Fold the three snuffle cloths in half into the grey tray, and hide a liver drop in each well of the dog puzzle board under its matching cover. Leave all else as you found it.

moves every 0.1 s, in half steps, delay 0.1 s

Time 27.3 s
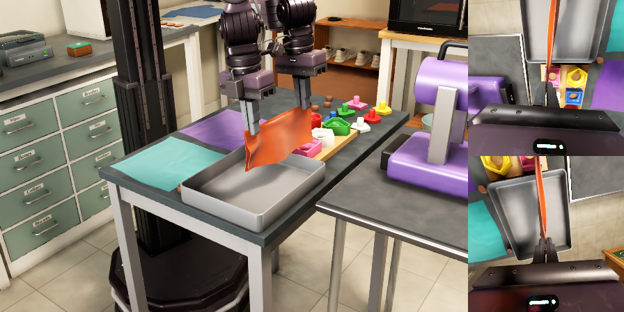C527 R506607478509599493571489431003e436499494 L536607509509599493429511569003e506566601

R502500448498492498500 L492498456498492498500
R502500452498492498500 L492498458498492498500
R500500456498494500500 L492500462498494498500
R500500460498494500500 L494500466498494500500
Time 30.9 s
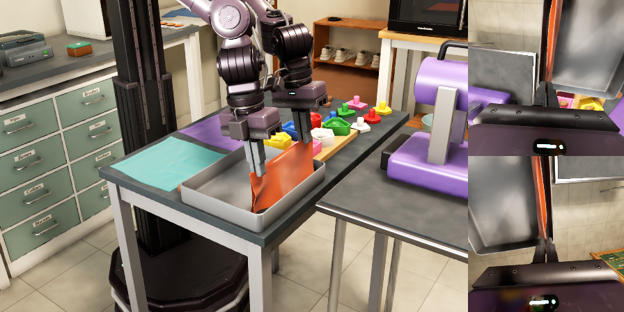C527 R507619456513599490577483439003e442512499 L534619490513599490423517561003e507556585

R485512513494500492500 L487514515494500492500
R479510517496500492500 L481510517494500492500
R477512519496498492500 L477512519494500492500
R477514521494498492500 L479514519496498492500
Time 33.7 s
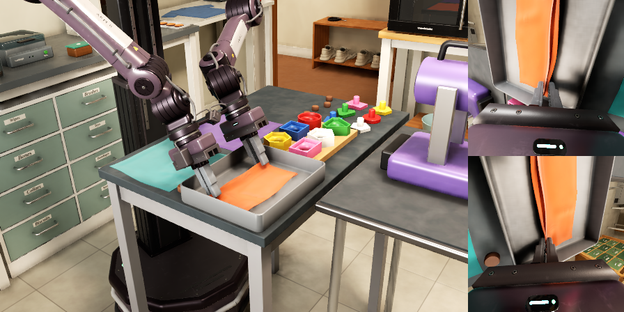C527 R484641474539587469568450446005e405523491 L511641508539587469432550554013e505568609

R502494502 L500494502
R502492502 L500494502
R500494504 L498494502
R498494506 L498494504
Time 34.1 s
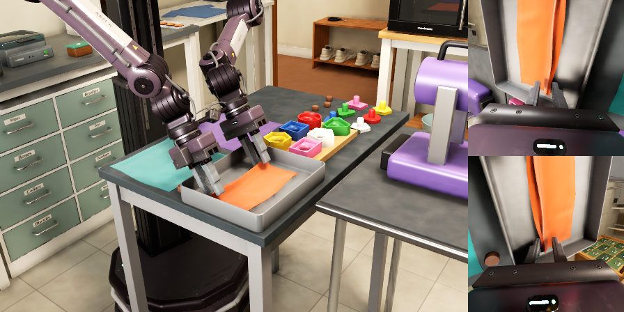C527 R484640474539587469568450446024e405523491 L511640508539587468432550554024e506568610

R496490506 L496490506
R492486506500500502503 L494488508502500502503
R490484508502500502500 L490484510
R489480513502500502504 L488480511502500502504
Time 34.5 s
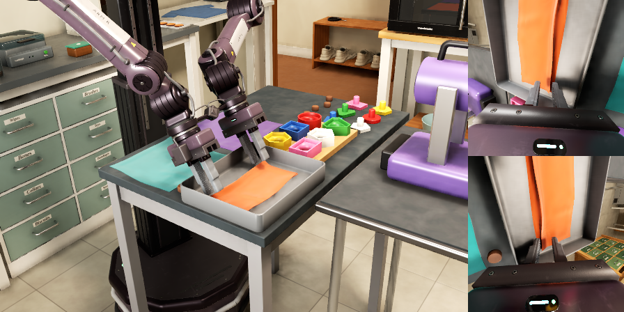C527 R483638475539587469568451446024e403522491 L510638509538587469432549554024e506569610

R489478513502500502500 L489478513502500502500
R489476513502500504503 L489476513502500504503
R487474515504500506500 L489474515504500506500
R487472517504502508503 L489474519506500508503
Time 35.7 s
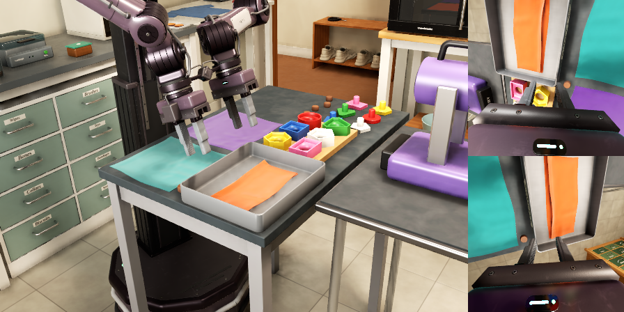C527 R476619487525595480574468441040e398510488 L503620521525595479426532559040e511569618

hold
R500500502
hold
hold
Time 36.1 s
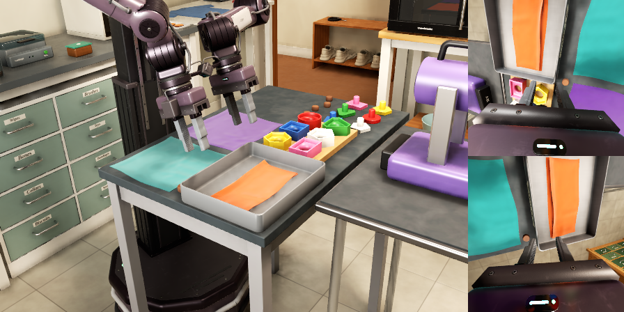C527 R475619487524595481575469441040e398509488 L502619521524595480426531559040e511570618

R502498506
hold
R502498504
hold
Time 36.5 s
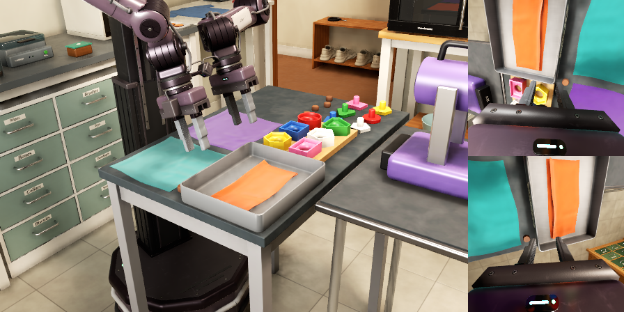C527 R475619488524595480575469441040e398509488 L502619522524595480425531559040e511570618

hold
R501500516502500500500 L501500516502500502500
R500504532502500502500 L501504530
R500504540502500504500 L502504540502502504500
R502502546504502506500 L502502546502502504500
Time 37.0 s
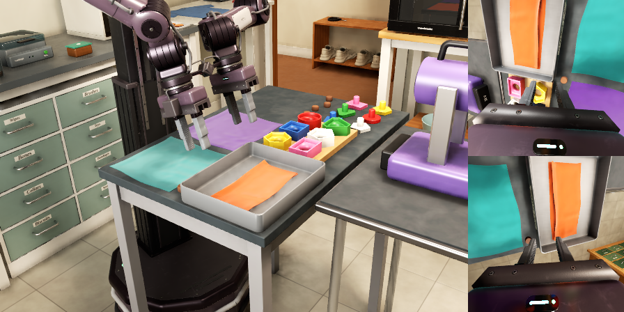C527 R475619491524595482575470441040e399510488 L502620524523595481425530559040e511570621

R502502550504502506500 L502504550504500504500
R500504552504500506500 L502506552504500506500
R499506554504502506500 L503504554504502506500
R501506560504502506500e532510502 L501504558506502506500
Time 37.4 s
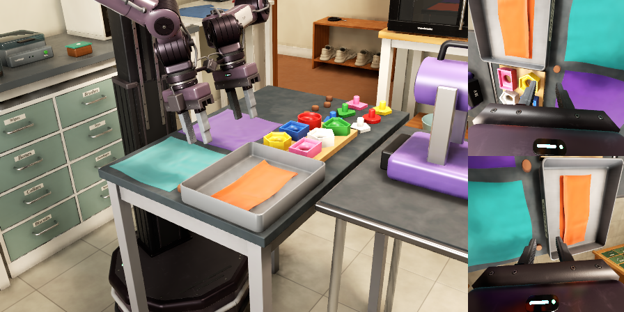C527 R476620501520597485575475439040e403512488 L503621535519597484425525561040e511570630

R501506562504500506500e536510504 L503508560506502506500
R501508562504500506500e536514506 L503510562504502506500
R501510566504502506500 L503512564504500506500
R501512566506502506500 L501512564506500506500
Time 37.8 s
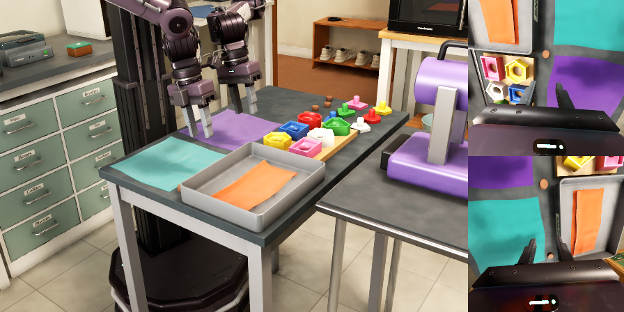C527 R476622514515598488576480438040e410515489 L504622548515598487425519563040e509570642

R499514566506502508500 L501514566506502506500
R499516566504502508500 L501516564506502506500
R501518564504500506500 L501520562506502506500
R499520562506500506500 L501522562506502506500
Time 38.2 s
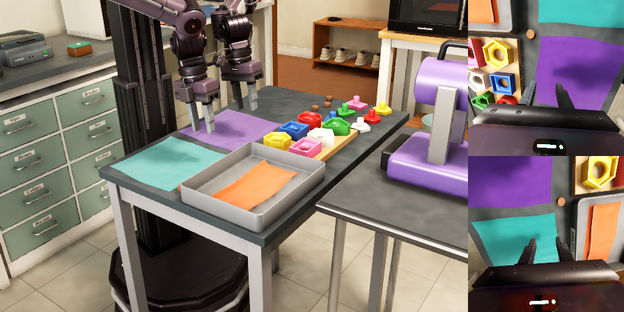C527 R476625528510599492576487436040e419521492 L504625562510599491424513564040e502567655

R499522560506502506500 L501520560504500506500
R501522560504502506500e539526524 L501520558504500506500
R499520556504502506500e537522524 L501522554504502506500
R498520552504500506500 L502520552504502504500
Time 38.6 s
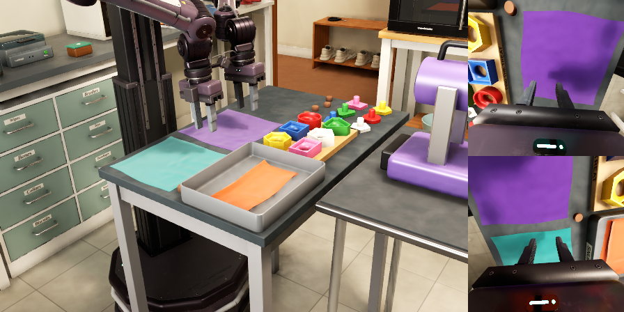C527 R477631542505600496575493435040e427528497 L505630575505600495424507565040e491563665

R500518548504500504500 L500518548504500504500
R500516544504502504500 L500516544504500504500
R498512538 L500514538504500504500
R498510532502500502500 L500510532
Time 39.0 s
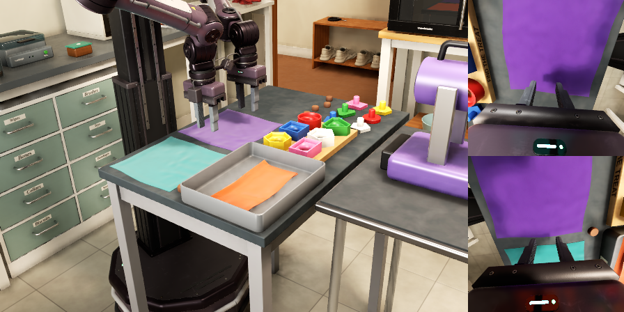C527 R477635553502600499575498434040e432533502 L505635585501600498425502566040e479559669

R499504518502500502500 L499506518502500500500
hold
hold
R498500500 L498498500
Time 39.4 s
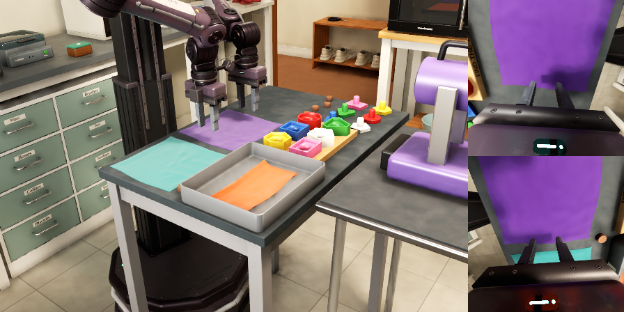C527 R477636557500600500575500434040e434535505 L506636590500600500425500566040e475557671

hold
hold
hold
R496500498 L496498500
hold
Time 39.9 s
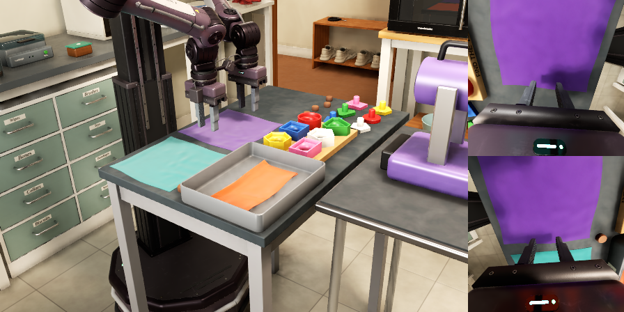C527 R477636557500600500575500434040e434535505 L506636590500600500425500566040e476557671

hold
hold
R500510502 L500512502
R500522504 L500524502e477506481
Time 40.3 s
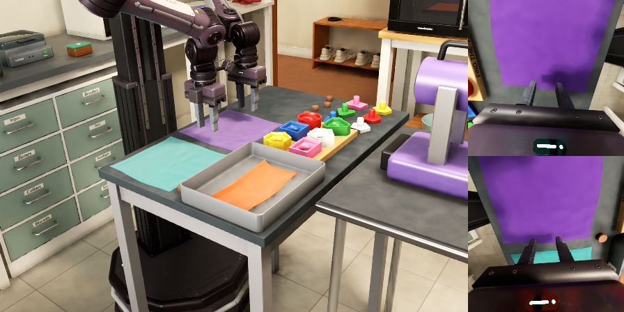C527 R477636556500600500575500434040e434535504 L505636589500600500425500566040e476557671

R498524506 L498524502e475506479
R498520504 L498520502500502500500e483502487
R498518502 L500518502e492502490
R500514502500498500500 L500516502e494504492
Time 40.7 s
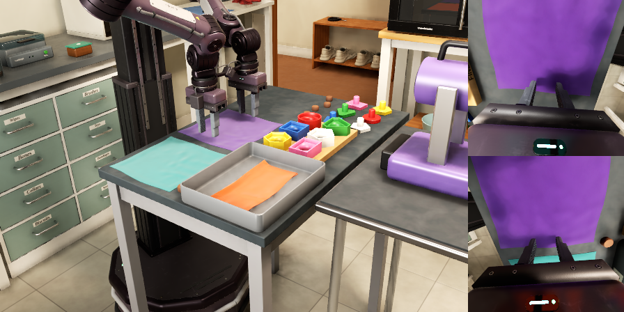C527 R477641557500600500575500434040e434537506 L506641590500600500425500567040e471558667

R500512502 L500512502e496504494
R498510502 L498510502e498502494
R498506500 L498506500e498502494
R498504500 L498504500e498502496
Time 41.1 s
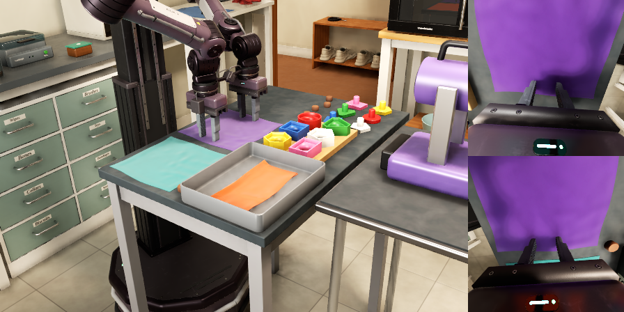C527 R477644557500600500575500434040e435538507 L506644590500600500425500567040e470559666

Le498502496
hold
hold
R498504500500500500495 L498504500500500502495
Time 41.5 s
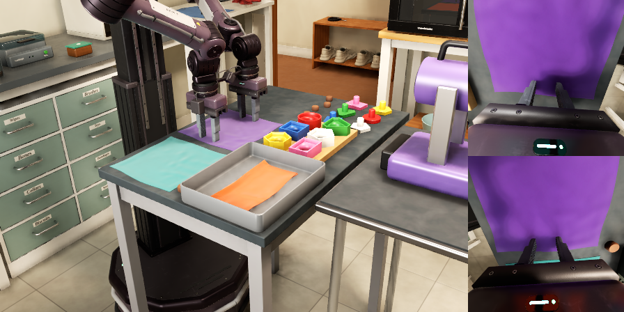C527 R477644558500600500575500434040e435538508 L506644590500600500425500567040e470559666

hold
hold
hold
R498504500500500500497 L498504502500500500500
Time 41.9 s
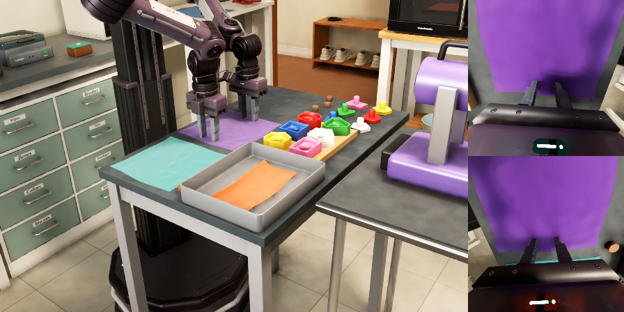C527 R477644557500600500575500434036e435538508 L506644590500600500425500567035e470559666

L498504502500500500497
R498504500500502500496 L498504502500500500494
hold
R498504500500500500497
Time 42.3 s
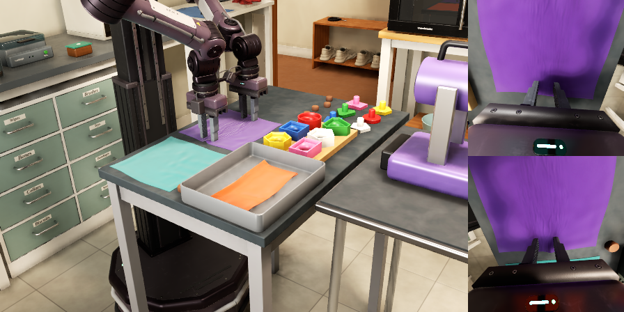C527 R477644557500600500575500434030e435538508 L506644590500600500425500567030e470559666

hold
R498504502500500500496 L496504502500500502494
hold
L498504502500500500497
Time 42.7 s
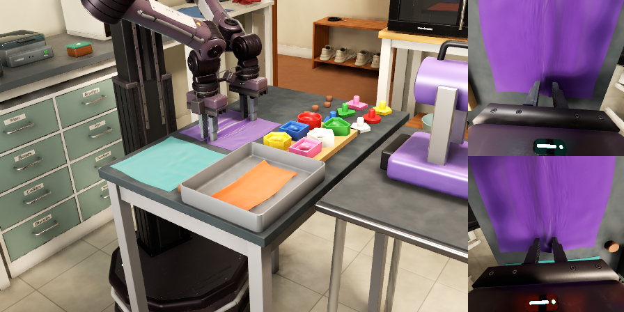C527 R477644557500600500575500434024e435538508 L506644590500600500425500566024e469559665

hold
R498504502500500500494 L496504502500500500496
hold
R498504500500500500497
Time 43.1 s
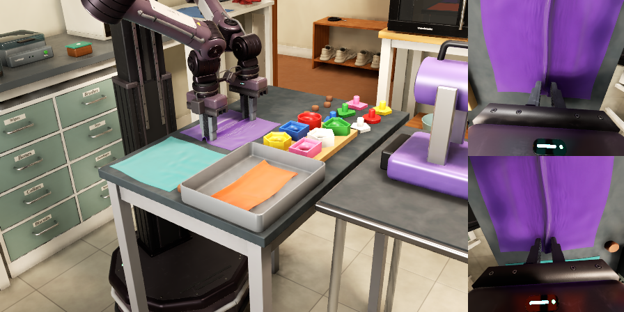C527 R477644557500600500575500434019e435538508 L506644590500600500425500566018e470559666

hold
R498504500500500500496 L498504502500500500494
hold
hold
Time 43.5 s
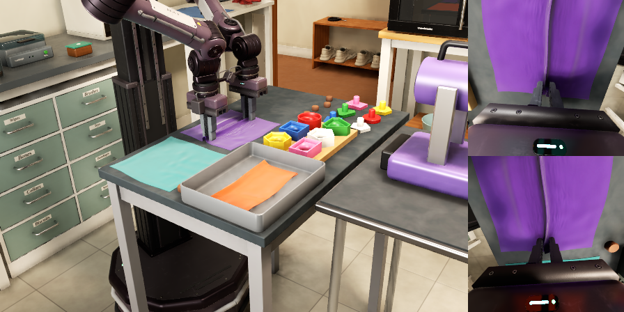C527 R477644557500600500575500434013e435538508 L506644590500600500425500566013e470559666

hold
R498504500500500500494 L498504502500500502494
R498504500500500500494 L498504502500500500494
hold
R498504500500500500495
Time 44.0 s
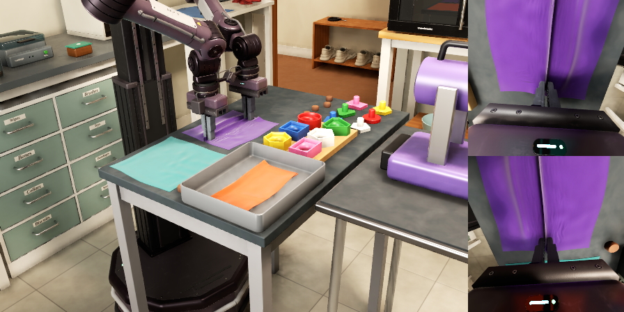C527 R477644558500600500575500434005e435538508 L506644590500600500425500566005e469559666

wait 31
R496504500
hold
hold
hold
hold
hold
hold
hold
hold
hold
hold
hold
hold
hold
hold
hold
hold
R496486500 L498486502
R498468500 L498468502
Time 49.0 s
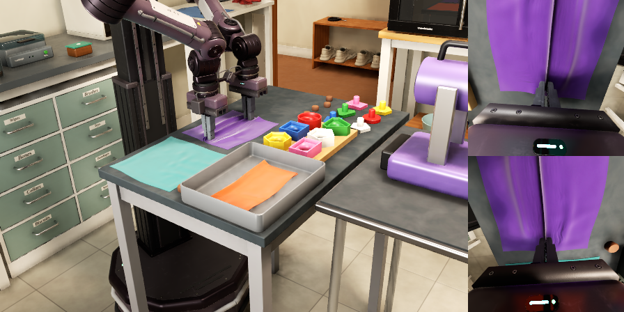C527 R477644558500600500575500434002e435538508 L506644590500600500425500566005e470559666

R500458498 L498458500500500500495
R498456500 L498458500
R498458502e503478488 L498458502
R500458500 L498458500
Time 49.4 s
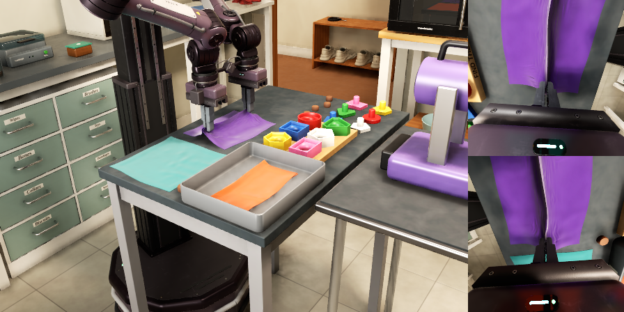C527 R477636557500600500575500434002e434536505 L506637590500600500425500566004e474558670

R498460502 L500460500
R498462500 L500460500
R500462500 L500460500
R500462500 L500462500
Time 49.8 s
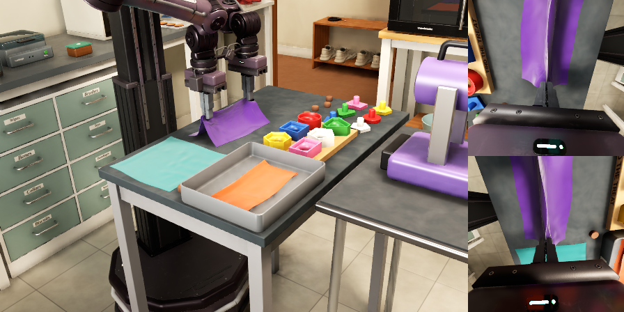C527 R477627557500600500575500434002e435531503 L506627590500600500425500566002e480556673

R500462498e512468489 L500462498
R500462494e519454487 L500462494
R502462490e517450487 L500464490
R501464488e511450485 L501464486
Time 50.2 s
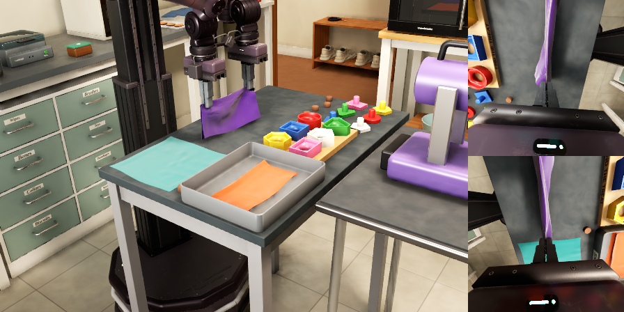C527 R478619556500600500575500434002e437525501 L506619589500600500425500566002e486556675

R501466484e503460488 L501464482
R501466480e493468486 L501464480
R501464478e495460486 L501466478
R501468478e499452488 L501468480
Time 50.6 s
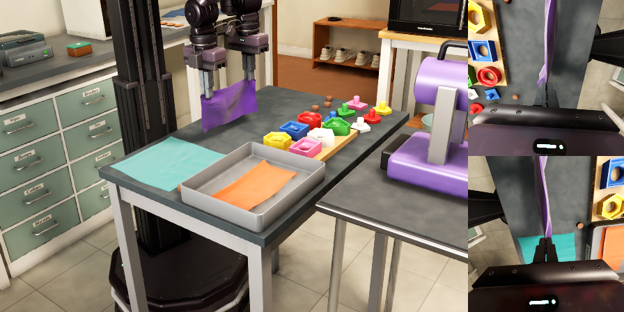C527 R478611553500600500575500434002e438515498 L507611585500600500425500566002e493558673

R499480486e500466492 L499480488
Re500490498
hold
hold
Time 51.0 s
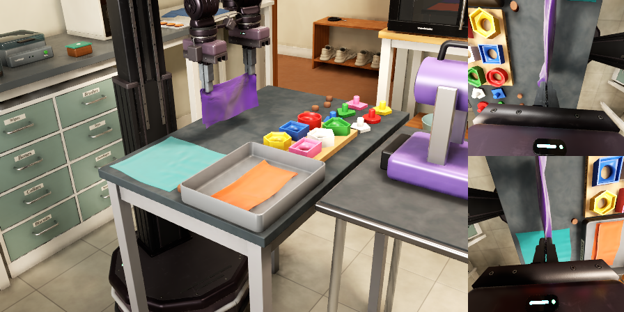C527 R479607549500600500575500434002e438509496 L508607582500600500425500566002e496560670

hold
hold
hold
hold
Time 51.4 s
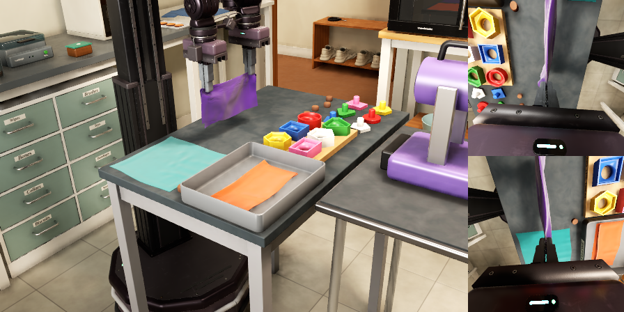C527 R479607550500600500575500434002e438509496 L507607582500600500425500566002e496560670

hold
hold
hold
hold
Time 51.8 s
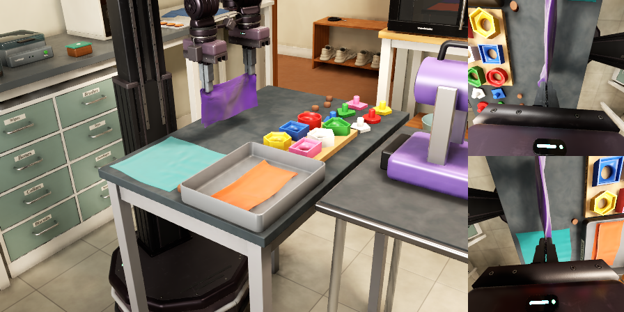C527 R479607550500600500575500434002e438509496 L508607582500600500425500566002e496560670

hold
R502498490 L502498490
R505496476498500498500 L505496476
R506496468 L506494468
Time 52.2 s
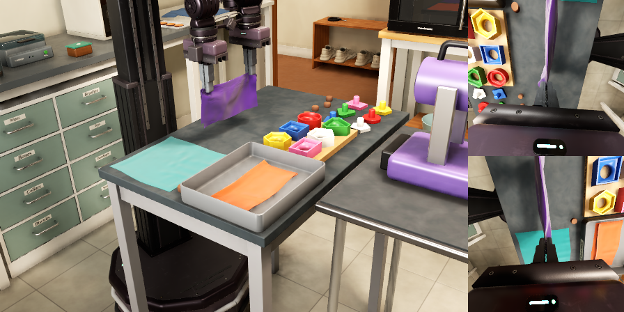C527 R479606548500600500575500434002e437509496 L508607580500600500425500566002e496561669

R508496462 L506494462498498498500
R510494457500500498500 L508494458
R510492453498498496500 L510494455
R510492449 L510494451498500498500
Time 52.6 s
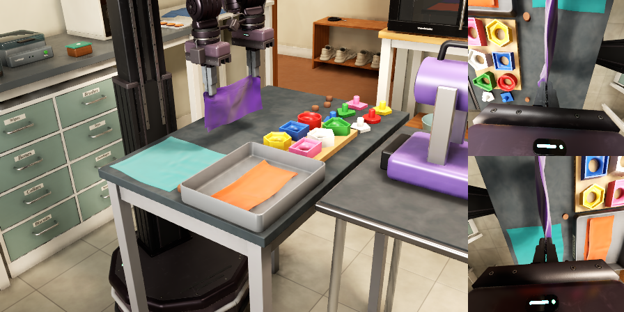C527 R482606539501600499575499434002e433507494 L510606571501600499425501566002e499565661

R511494445498500498500 L510492447
R515494443498500498500e482484491 L511492443498498498500
R515494441498500498500e482482491 L513494441498498498500
R515494439498498498500e484486493 L515494439496500496500
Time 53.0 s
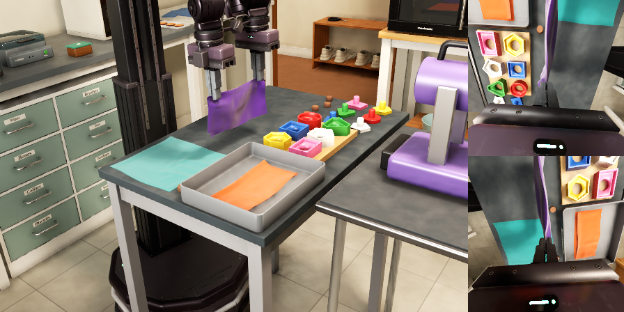C527 R485604526503600498576496435002e429503491 L513604559502600498424503565002e501569649

R515496437498498496500e482488493 L515494437
R515496435 L515494437498498498500
R515496433496500498500 L515496435498498498500
R517498433496500496500 L515498433496498496500
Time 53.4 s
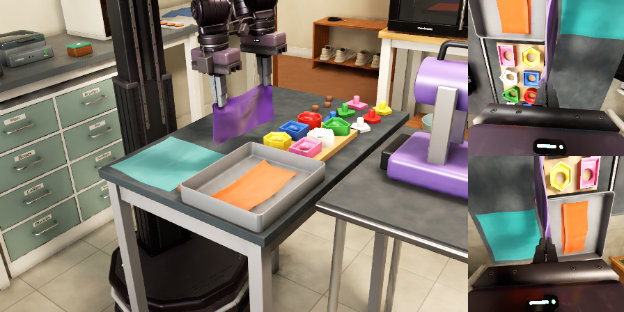C527 R489604512504600497576494436002e425501490 L517604545504600497424505565002e503571635

R517498433 L517498433
R517498433498498498500 L517498435
R517500433498498496500 L515500435498498496500
R517502435498498496500 L515502437496498496500
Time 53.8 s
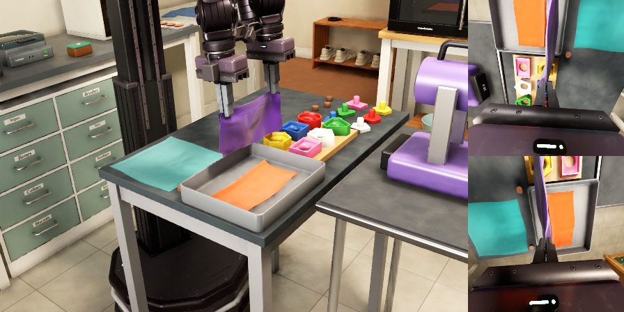C527 R493604496506600495577492437002e423500490 L520604529505600496423507564002e504571620

R517502435496500498500e514496505 L515502437
R517502439496500498500 L515502439498500498500e505486440
R515504441498498496500 L515502443496498496500
R513504445498498496500 L513504445
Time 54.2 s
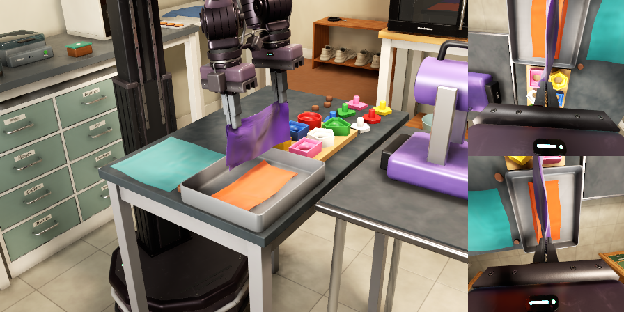C527 R496605482508599493577489437002e425500490 L524605515508600494423510563002e505567607

R516500447e524498509 L513502445498500498500
R514504451498500498500e527502511 L512504451498500496500
R514502453 L512502457
R510504459498500498500 L510502461
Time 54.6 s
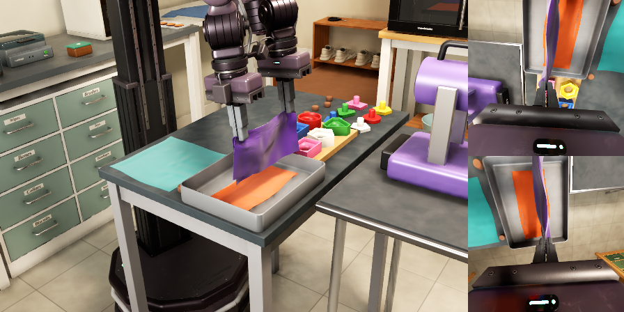C527 R500606469510599493577487438002e428501491 L527606503510599493423512562002e505564596

R510502465496498498500 L510502465498498498500
R507502472 L509502470
R505502476 L507502476
R503500488 L503500488498500500500
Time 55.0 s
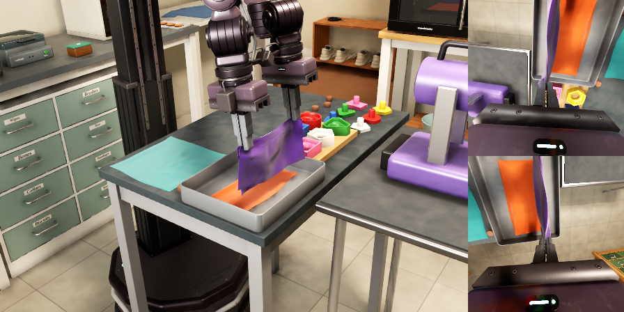C527 R502607461511599491578486439002e432503493 L529607495510599492422513562002e505559589

hold
hold
hold
hold
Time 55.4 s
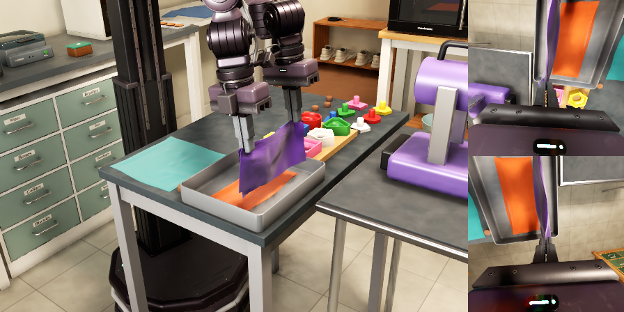C527 R502607460511599491578486439002e433503493 L529607494510599492422513562002e505558587

hold
R500498502
R500498504 L502498504
hold
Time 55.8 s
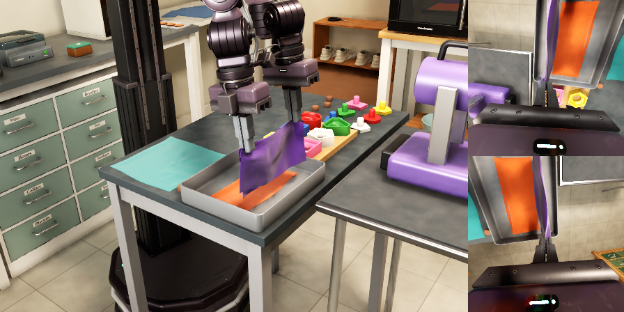C527 R502607460511599491578486439002e433503493 L529607494510599492422513562002e505558587

hold
hold
hold
R502510500500500498500 L502510502498500498500
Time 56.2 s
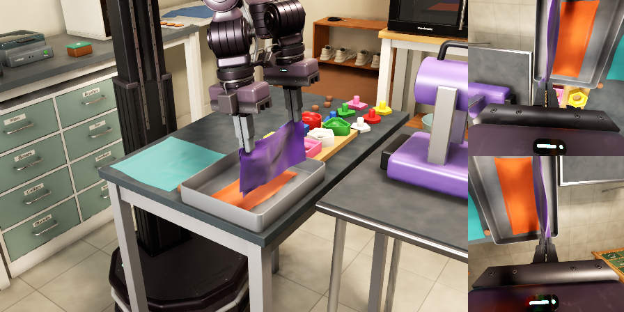C527 R502607460511599491578486439002e433503493 L529607494510599492422513562002e505558587

R504522498498500496500 L504524502498500496500
R502528500 L502528502498500496500
R502526500498500498500 L502524502498500496500
R500522502498500498500 L502522502496500496500
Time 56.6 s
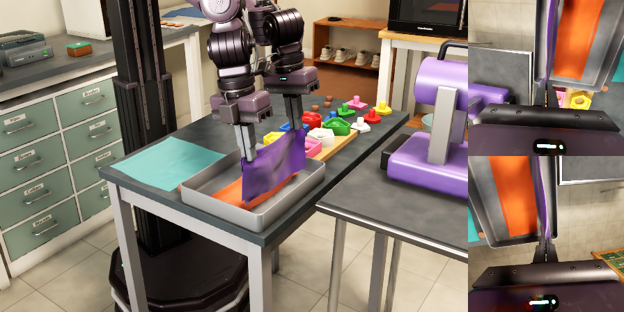C527 R503612459513599490577484439002e434506494 L530612493512599491423516562002e505559588

R498520504498500496500 L500522504496500496500
R496518506496500494500 L498520506496500496500
R492518508494500492500 L494516506496500494500
R488516511494500492500 L490514510494500492500
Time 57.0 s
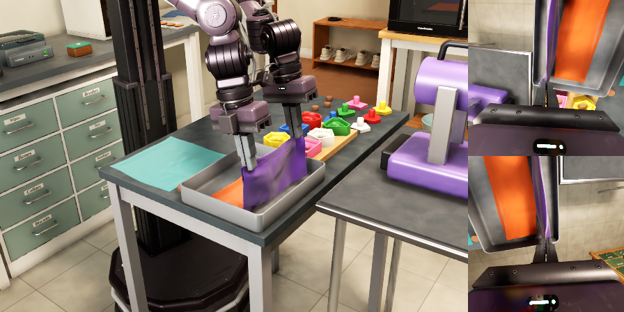C527 R503617459516598488577480439002e433509494 L530617494515598488423520561002e504560589

R485512513494500492500 L485514515494500492500
R483512517496500492500 L481516517494500492500
R481514519496500492500 L481516517494500492500
R479518519494500492500 L481518519494500492500
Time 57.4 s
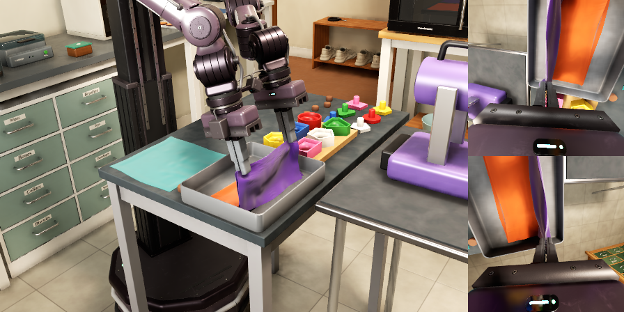C527 R499621462521596484575473440002e426510491 L526621496521596483425527560002e504563594

R479522519494500492500 L481520519494500492500
R477524521494500492500 L479522521494500492500
R475522521494500492500e476510497 L475524521494500492500
R475524523494500490500e476510497 L475524523494500490500
